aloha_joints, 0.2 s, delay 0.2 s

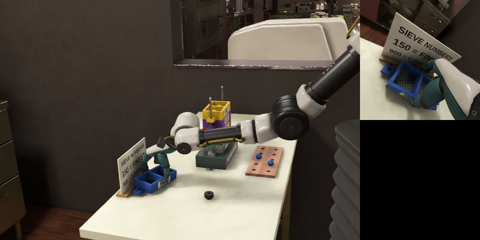R joints 32 18 47 -7 -42 36, 593 -471 793, 9 -3 -100, 80 -59 9, 66, tips 15 7 125, 24 88 126, 7 88 125, -10 40 62, -21 39 56. Torso joints 394. Base. Camera 495 756 1375, 1 -95 -31, -100 1 -5
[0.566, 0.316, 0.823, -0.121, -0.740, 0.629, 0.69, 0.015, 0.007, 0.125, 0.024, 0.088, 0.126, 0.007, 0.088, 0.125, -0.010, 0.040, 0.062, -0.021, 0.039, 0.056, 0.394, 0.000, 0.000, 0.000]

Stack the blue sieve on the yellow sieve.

[0.514, 0.349, 1.028, -0.040, -0.890, 0.561, 0.54, 0.017, 0.041, 0.119, 0.023, 0.070, 0.125, 0.006, 0.069, 0.122, -0.010, 0.040, 0.059, -0.020, 0.040, 0.054, 0.394, 0.000, 0.000, 0.000]
